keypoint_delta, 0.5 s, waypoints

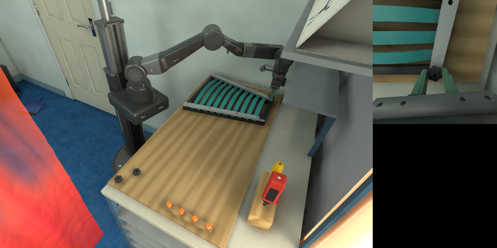R 488 683 1002, 0 100 0, 41 0 91, 28. Base. Camera 745, 1 67 74, 100 -1 0

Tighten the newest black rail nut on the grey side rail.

R500500500504499531496499468 B500500499
